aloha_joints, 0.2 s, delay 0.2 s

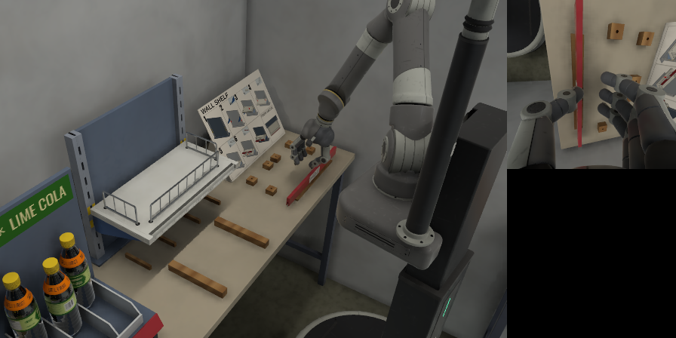R joints 54 35 28 130 -42 11 -6, 478 -183 121, 24 4 -97, 96 15 25, 25, tips 0 -25 176, 30 23 178, 0 23 178, -30 23 178. Torso joints 835. Base. Camera -325 1100 1159, 51 -63 -59, -76 -65 3
[0.951, 0.616, 0.487, 2.261, -0.729, 0.197, -0.111, 0.16, 0.000, -0.025, 0.176, 0.030, 0.023, 0.178, 0.000, 0.023, 0.178, -0.030, 0.023, 0.178, 0.835, 0.000, 0.000, 0.000]

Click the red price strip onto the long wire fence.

[1.040, 0.742, 0.438, 2.192, -0.766, 0.086, -0.170, 0.16, 0.000, -0.025, 0.176, 0.030, 0.023, 0.178, 0.000, 0.023, 0.178, -0.030, 0.023, 0.178, 0.835, 0.000, 0.000, 0.000]
